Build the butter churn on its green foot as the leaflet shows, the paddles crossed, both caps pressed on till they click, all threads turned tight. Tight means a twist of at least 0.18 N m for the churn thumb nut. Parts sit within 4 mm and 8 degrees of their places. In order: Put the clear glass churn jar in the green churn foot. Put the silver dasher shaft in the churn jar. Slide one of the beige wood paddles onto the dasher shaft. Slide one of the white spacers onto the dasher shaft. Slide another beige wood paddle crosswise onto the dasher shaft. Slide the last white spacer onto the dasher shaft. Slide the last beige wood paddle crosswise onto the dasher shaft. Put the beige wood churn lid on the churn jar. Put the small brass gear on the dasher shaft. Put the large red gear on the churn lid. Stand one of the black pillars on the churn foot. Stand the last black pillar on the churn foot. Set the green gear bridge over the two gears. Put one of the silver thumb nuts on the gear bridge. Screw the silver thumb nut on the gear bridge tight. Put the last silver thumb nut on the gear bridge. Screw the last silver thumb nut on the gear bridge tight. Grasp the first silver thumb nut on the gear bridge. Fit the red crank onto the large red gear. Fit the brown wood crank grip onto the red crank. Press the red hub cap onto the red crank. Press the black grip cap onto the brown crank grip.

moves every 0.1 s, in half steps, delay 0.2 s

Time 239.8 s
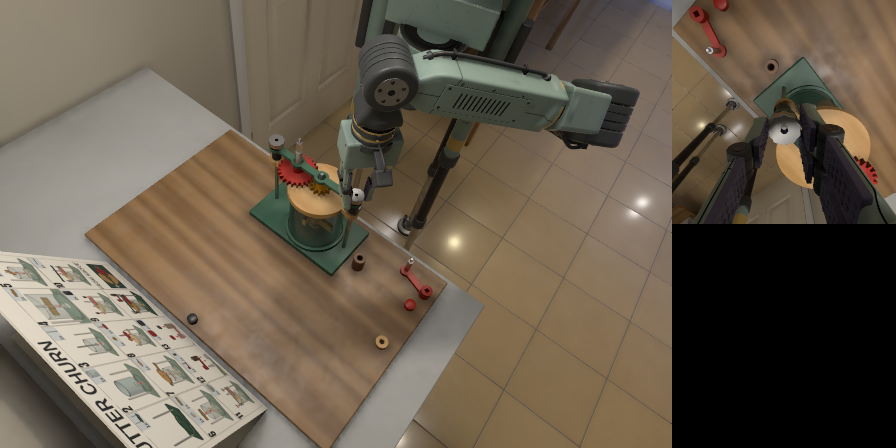C557 R524650361500600500402500481027e611610375

hold
hold
hold
R503500499500514500500
R503500499500526500500
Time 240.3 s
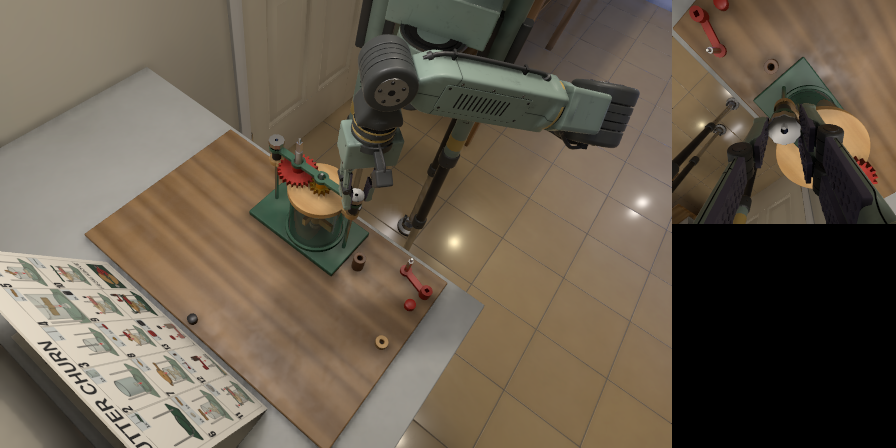C557 R524650361500600500402500481027e611610375

R503500499498534499500
R503500499498534499500e495514490
R501500498500522500500
hold
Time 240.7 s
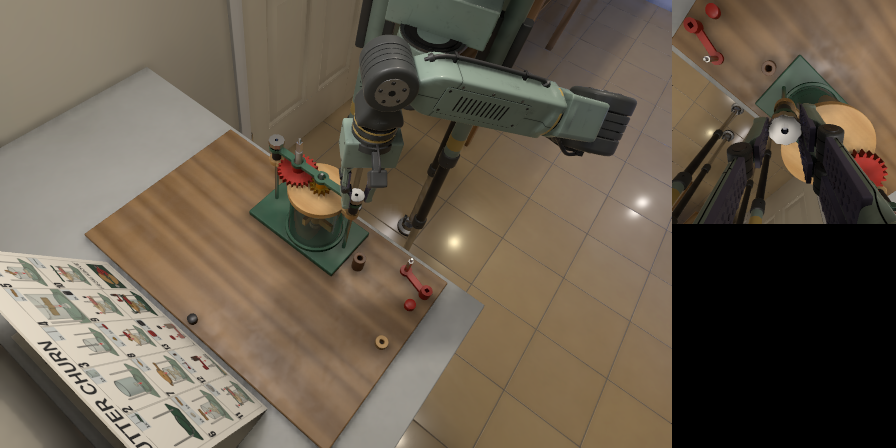C557 R524650361500600500400500496027e611613373

R502500501
hold
R502500501501504498500
R502500501501514498500
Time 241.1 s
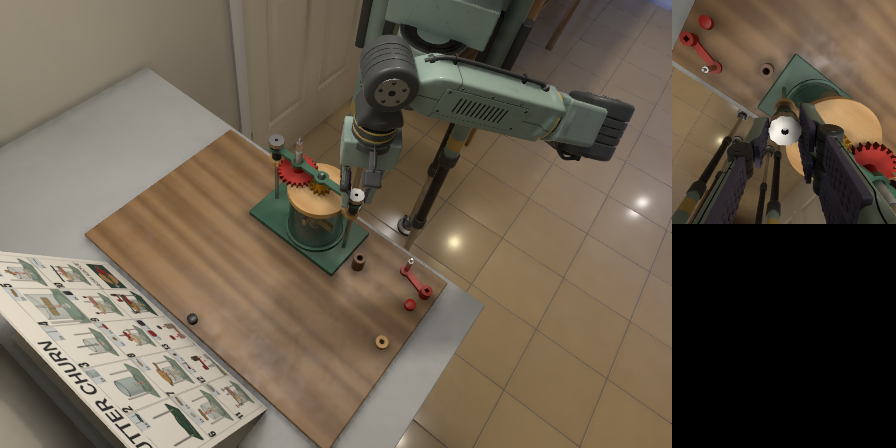C557 R524650361499600500400499504027e611614372

R502500501500522500500
R502500501500518500500
hold
hold
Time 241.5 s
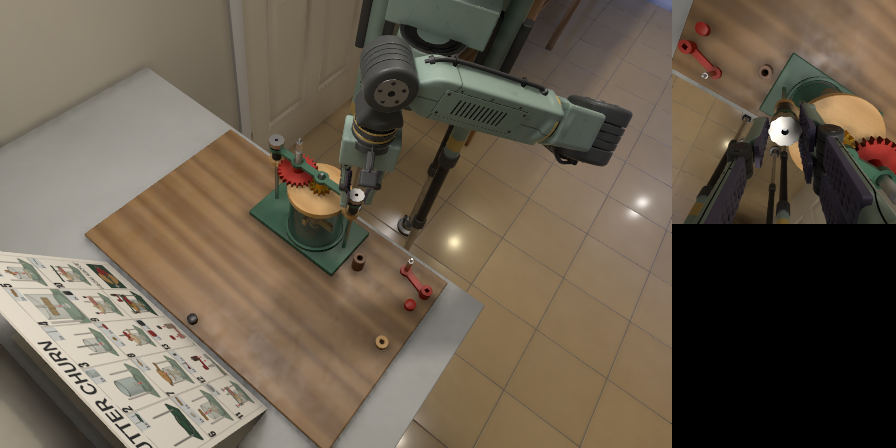C557 R524650360499600500401499513027e610615371

R502500501500504500511
hold
hold
hold
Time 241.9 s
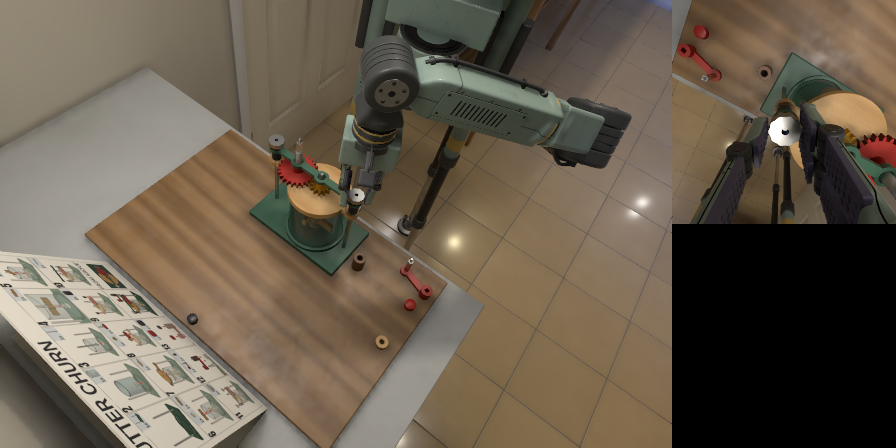C557 R524650360499600500401499515028e610616371

R497498501501500498493
R500482500
R504466498500498500500e496478510
R513458494500492500500
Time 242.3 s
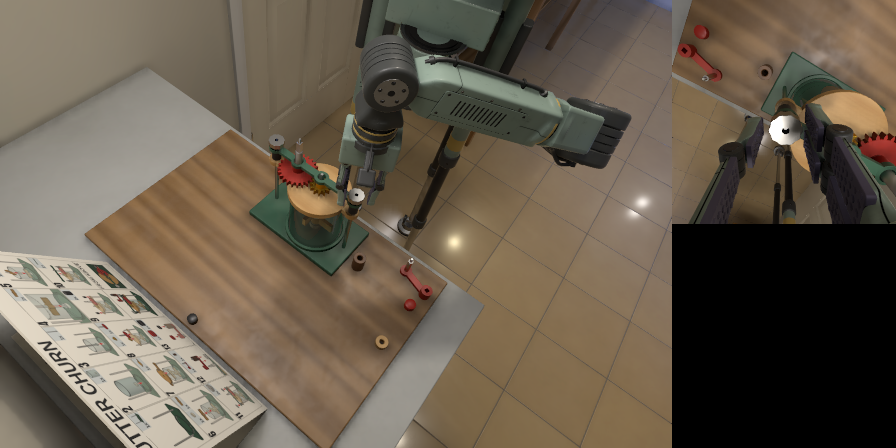C557 R525650361500600500401500516035e610616370

R525462487500486500500
R545478474500476500500
R562496466500466500500e544502535
R565520465500466500500e548510537
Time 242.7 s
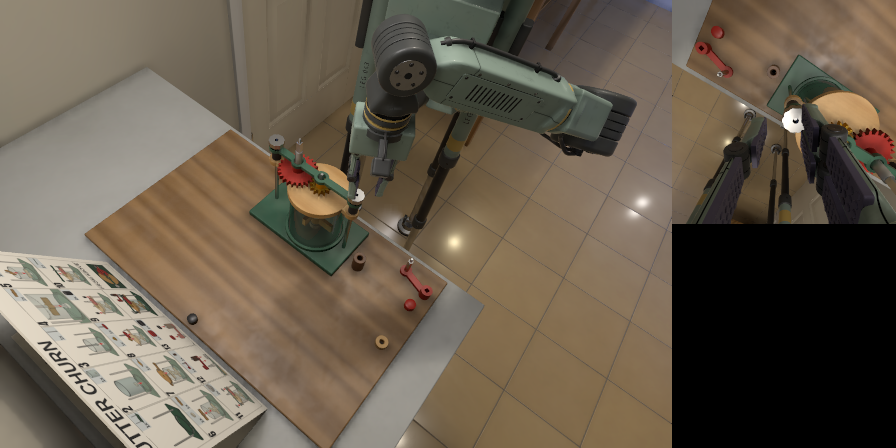C557 R528642359500600500400500508031e611612373

R559540466498466499500e546522532
R556560467498468499500e544534528
R555574469500470500500e544538528
R557582470500470500500e542536531
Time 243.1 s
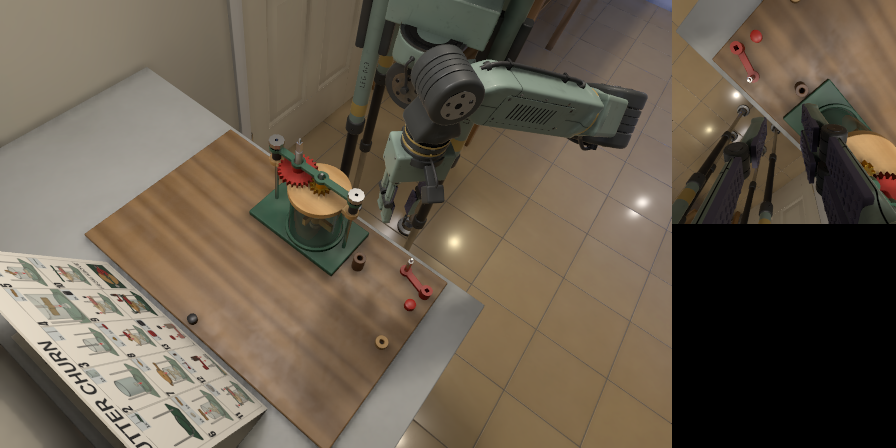C557 R542647351500600500402500483031e621615380

R554578470500470500500e535510541
R554578470498470499500e532502544
R554578470498472499500e529518533
R545574477500476500500e525532520
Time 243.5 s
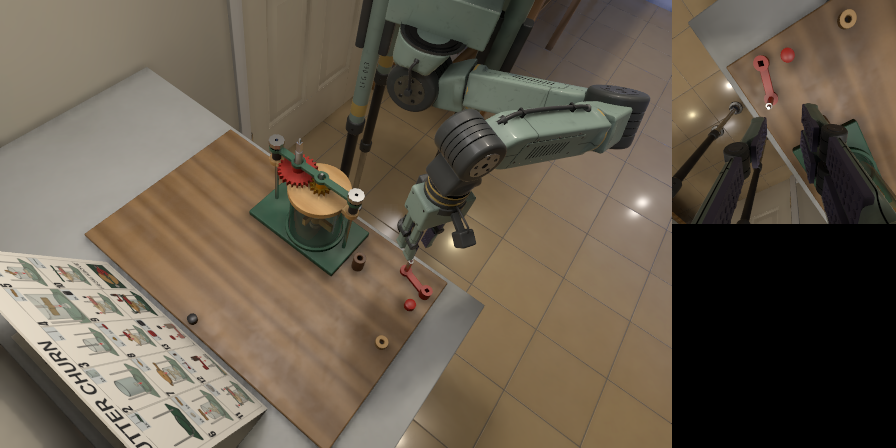C557 R554665344500600501408500461031e630622387

R533564481500482500500e518528513
R519548488498488499500e512522507
R510532495498494499500
R504516498
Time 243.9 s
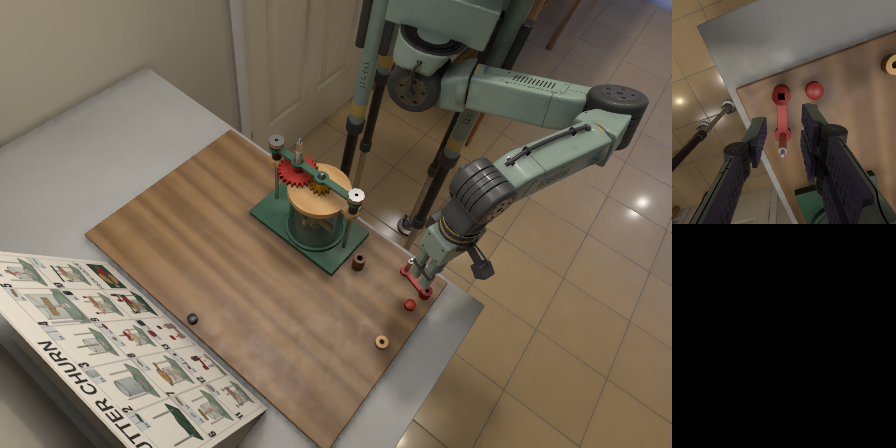C557 R563680339500600501416500446031e635627392

hold
hold
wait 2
R503512495
R505526492
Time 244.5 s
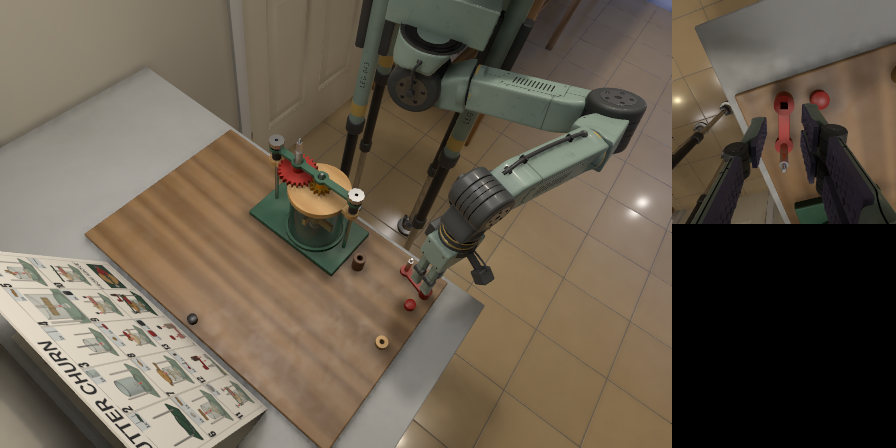C557 R563683339500600500416500445031e636629393

R505538492
R505544492
R503536495e503514499
R501524498e502506501
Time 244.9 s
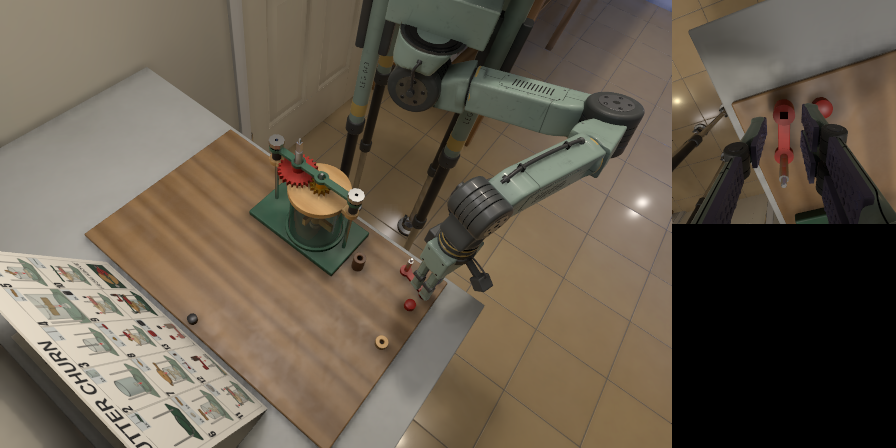C557 R564688338500600500416500445031e636632392

R499512502e502502501
hold
hold
R500500500500500500482
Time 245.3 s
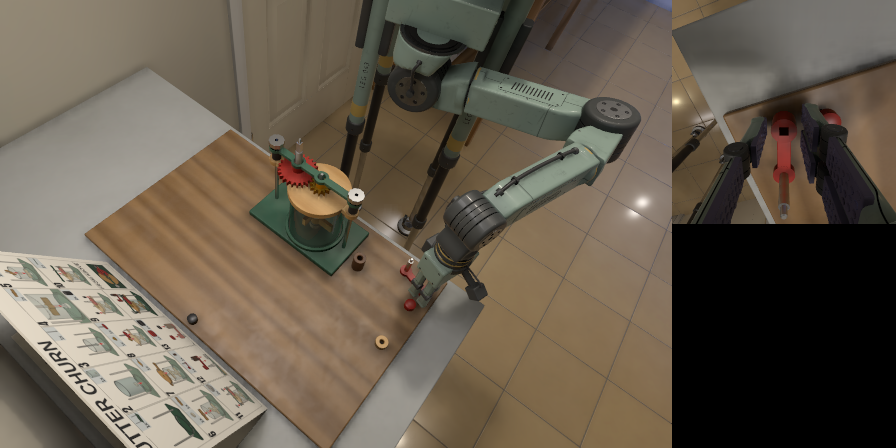C557 R564694337500600500416500445031e636634392

hold
hold
hold
hold
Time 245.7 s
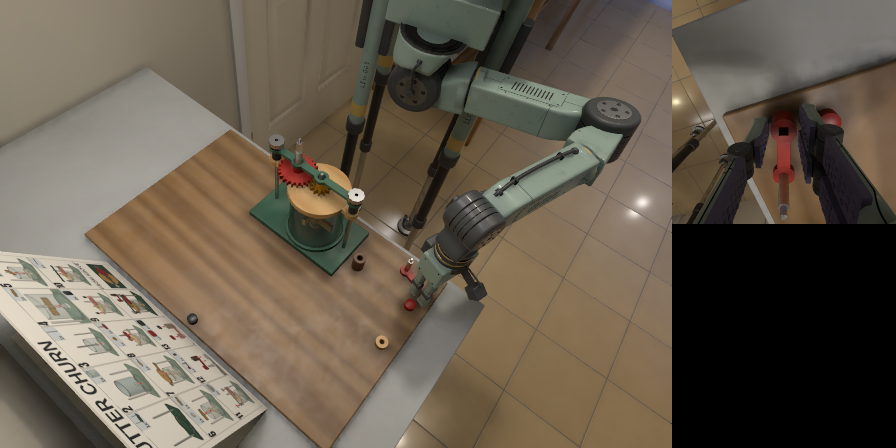C557 R564694337500600500416500445023e636634392

hold
hold
R500498500500500500490
hold
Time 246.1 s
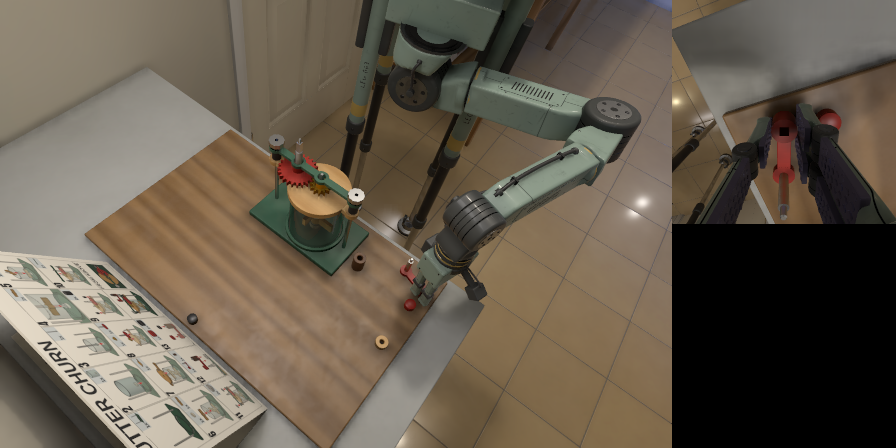C557 R564694337500600500416500445021e636634392

hold
R500500500
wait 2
R497480505
R491460511
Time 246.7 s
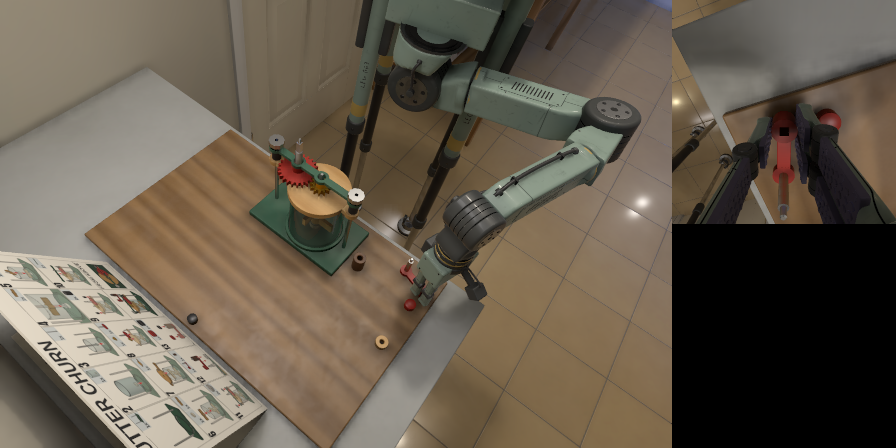C557 R564694337500600500416500445021e636634392

R480440525500496500500
R468430536500494500500e490460501
R458420544500494500500e484448499
R454420547502494501500e481446497
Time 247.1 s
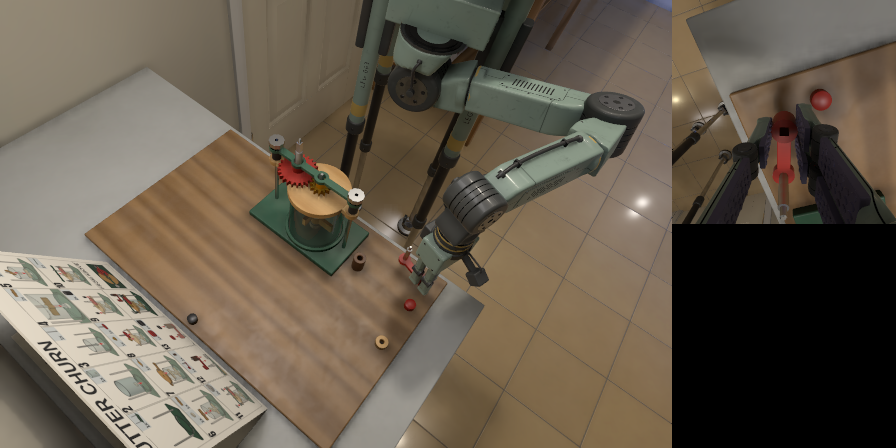C557 R561684341500600499418500443021e636631392

R450416549502492501500e475446494
R449416548502492501500e469444492
R449418544503492499500e468444491
R446416541502492501500
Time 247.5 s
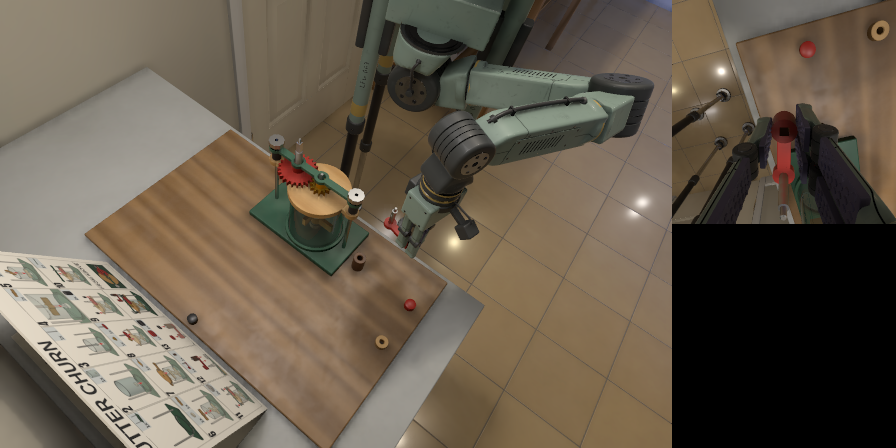C557 R551666351500600499421499439021e632619392

R441418541502492501500e458468469
R437424543502492501500e453468466
R427432544503492499500e443468459
R419442546501490498500e432472450
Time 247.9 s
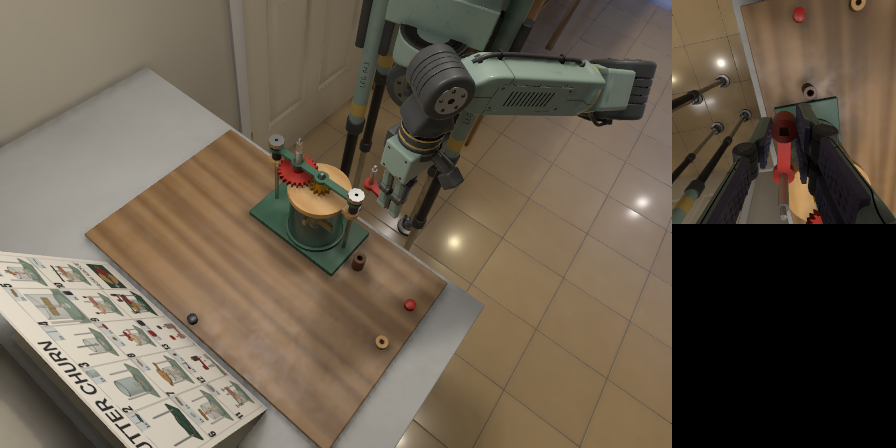C557 R539649360500600499424499435021e624609389

R414450543500488500500e423482442
R412452539499488502500e416486442
R409462535502490501500e405496438
R405470535502490501500e399496443
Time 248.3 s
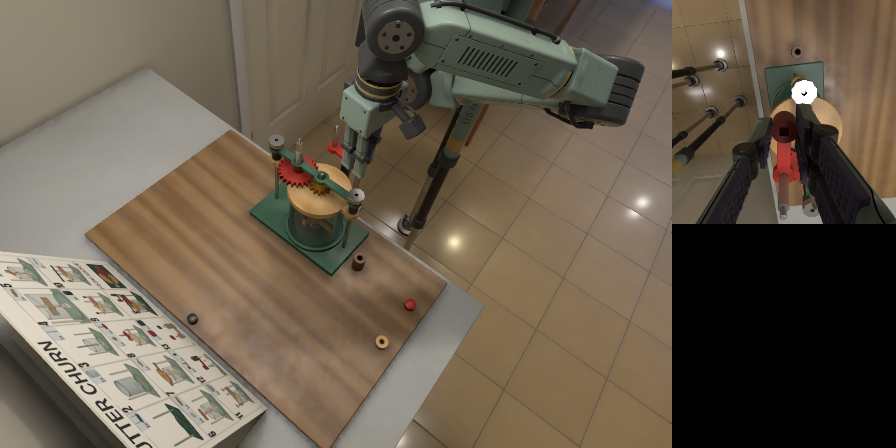C557 R522636369501600499430500429021e610603378

R409482528500490500500e401500452
R421492521499492502500e418496469
R439500514501494503500e441496484
R461506509501496503500e462506485
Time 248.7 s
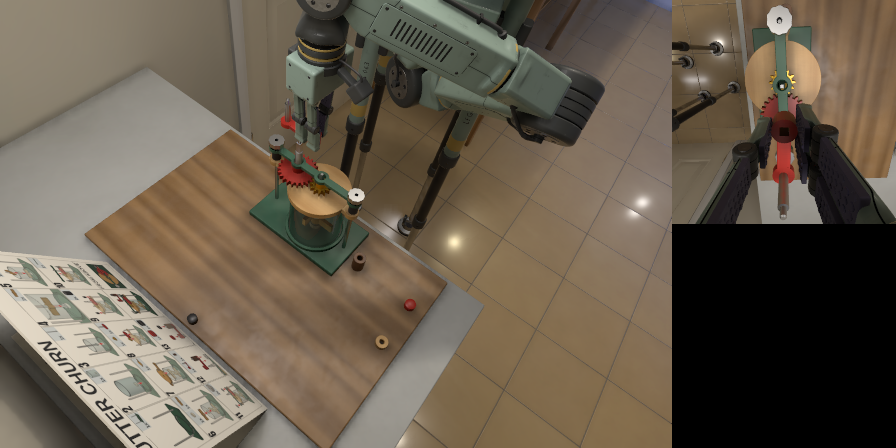C557 R502631376501600500435501424021e588601367

R482506503e480512487
hold
hold
hold
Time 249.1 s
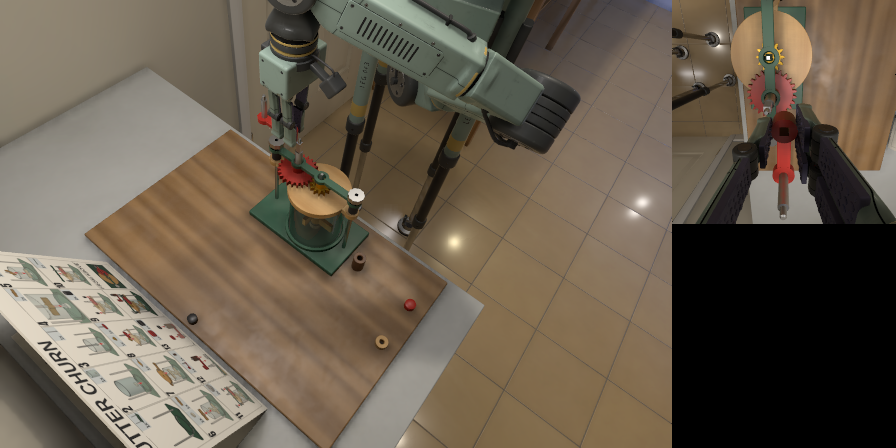C557 R495632378500600500437500422021e578602363

hold
R503500502500498500500
R506502506
R507504507
R508504505
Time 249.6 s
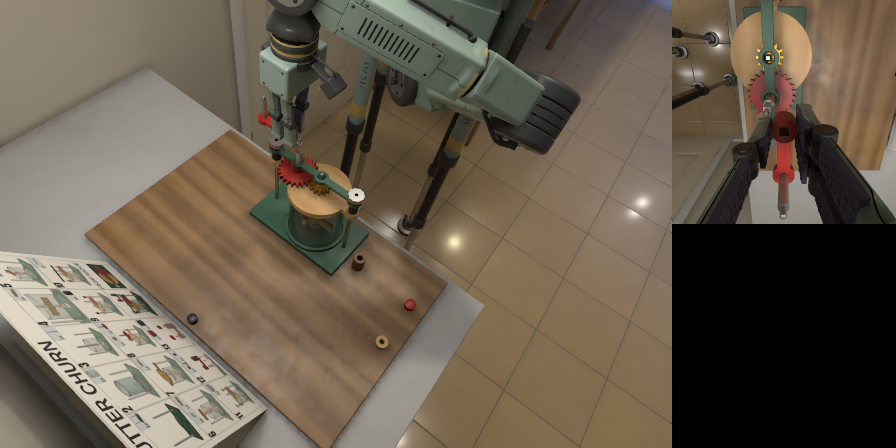C557 R495632378500600500438500422021e579602363

R508504505
R507504507501498498500
R507504507
R507504507
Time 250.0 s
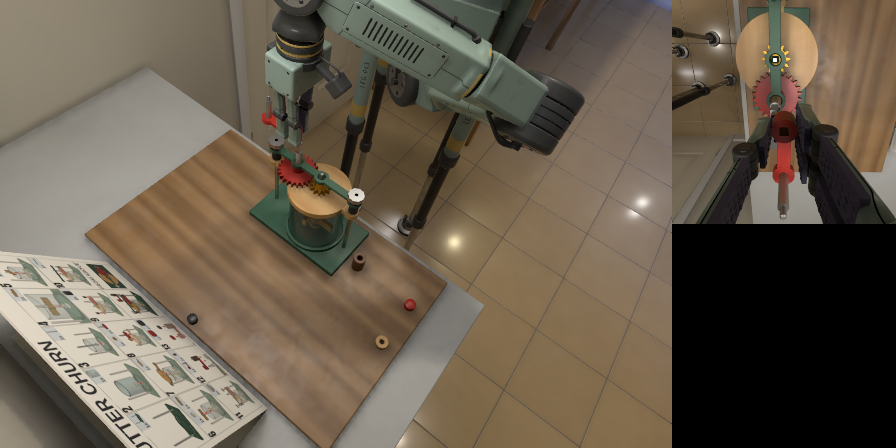C557 R497633379500600500438500422021e580603363

R507506504
R505508503
R502508501
R501508503
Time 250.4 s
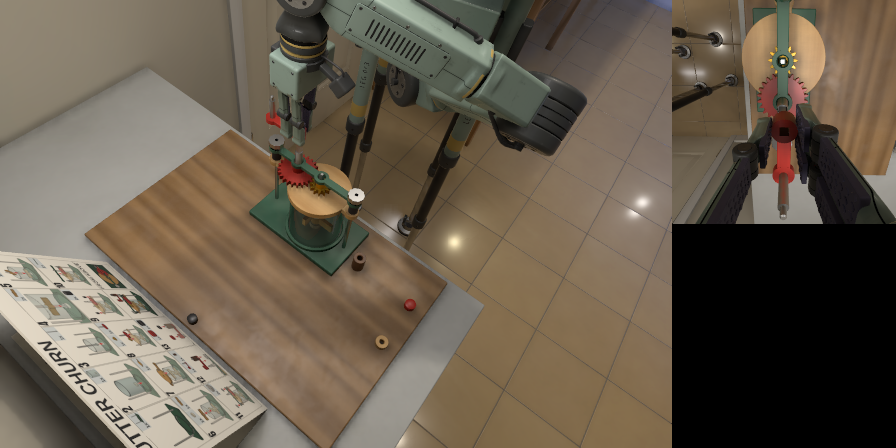C557 R499634380501600500438500421021e581603363

R501510503
R500510500
R501510498
R500510500
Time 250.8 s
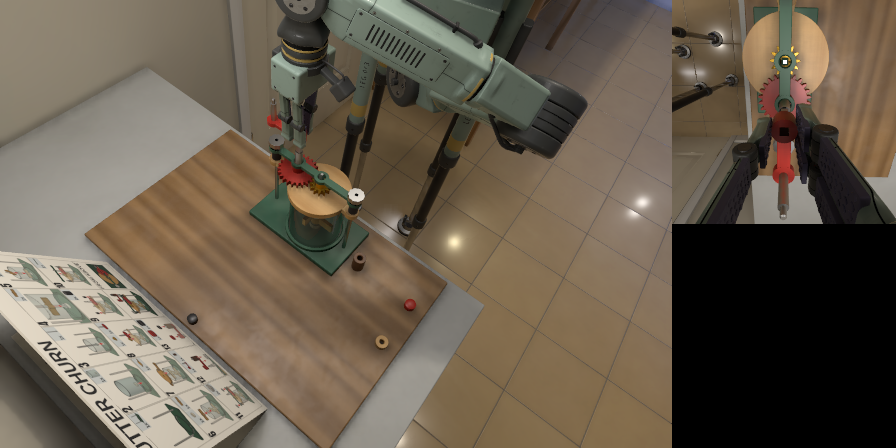C557 R499636381501600500438501421021e582604363

R500510500
R500510500
R500510500e506500502
R500510500
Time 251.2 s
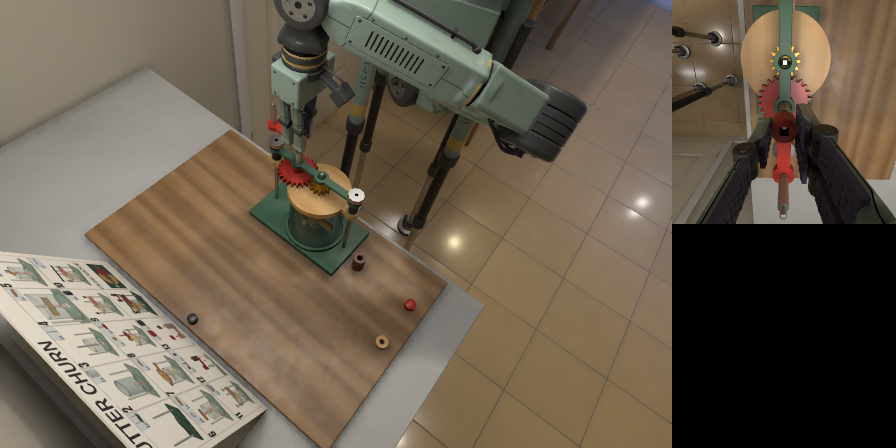C557 R499638381501600500439501421021e582605362

R500510500
R500510500
R500510500
R500508500
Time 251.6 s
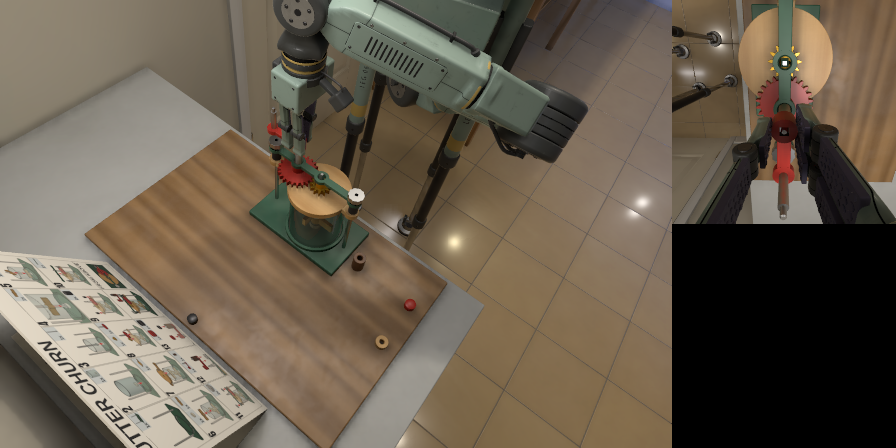C557 R499641381501600500438500421021e583605362

R500504500
hold
hold
R500500500500500500512
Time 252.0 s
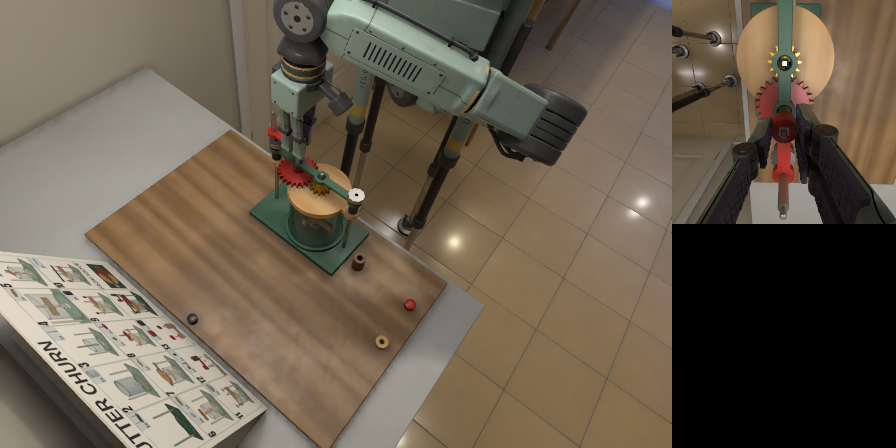C557 R499642381501600500439501421021e583606362

hold
hold
hold
hold
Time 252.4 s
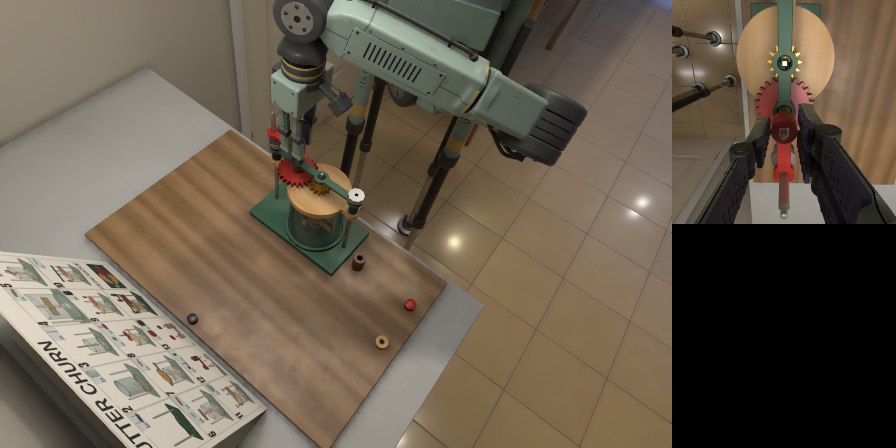C557 R499642381501600500439501421028e583606362

hold
R501498498
R506484494501500503500
R515470488501500503506
R529472476504500505500
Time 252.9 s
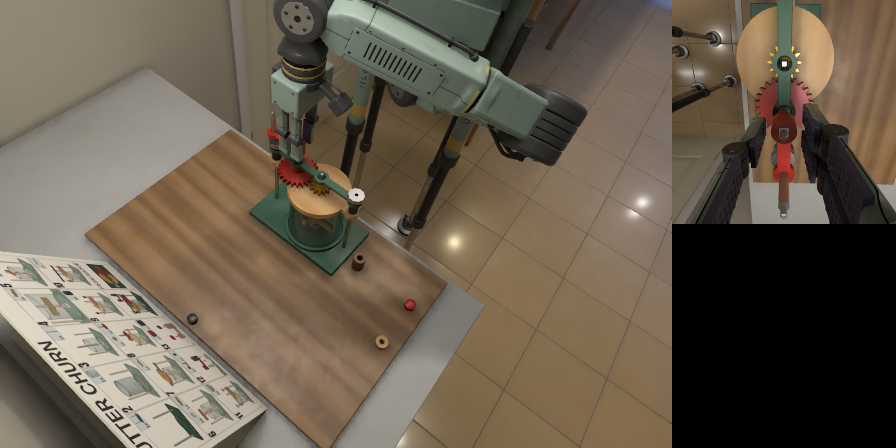C557 R499642380500600500438500421033e583606362

R545484462506500509500e554530504
R562496447509500513500e572550505
R574502435510500514500e588550518
R576506432512502515500e592536534
